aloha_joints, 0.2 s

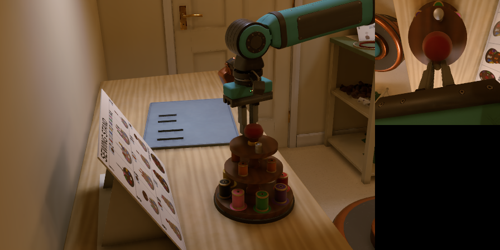R joints 12 0 97 0 83 86, 649 -127 182, 0 0 -100, 99 -13 0, 16. Camera 1229 633 601, -44 -81 -39, -87 50 -6
[0.212, 0.008, 1.692, -0.001, 1.442, 1.493, 0.15]

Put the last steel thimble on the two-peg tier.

[0.215, 0.010, 1.690, 0.006, 1.449, 1.489, 0.26]
